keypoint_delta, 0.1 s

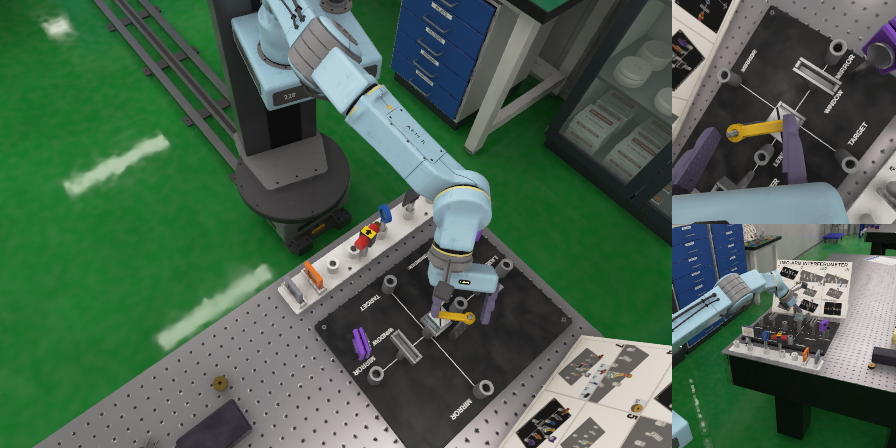R 199 740 260, -7 79 -61, -99 1 12, 72. Camera 860, 3 87 50, 100 -3 0

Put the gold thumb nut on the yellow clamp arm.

R498498500
